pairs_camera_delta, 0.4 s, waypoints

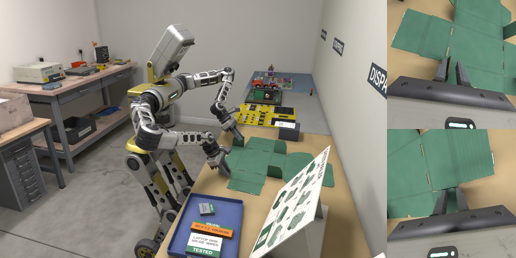R 157 201 1221, 52 77 38, -36 60 -72, 22. L 260 48 1446, 63 78 2, -37 32 -87, 22. Base. Camera 1538, -2 -91 -42

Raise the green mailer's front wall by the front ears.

R: position x=+0 y=+0 z=+0 grip=-1 | L: position x=+1 y=+24 z=+21 rotation rx=+2.3 ry=+2.7 rz=-6.4 | base forward=+0 left=+0 turn_left=+0.0
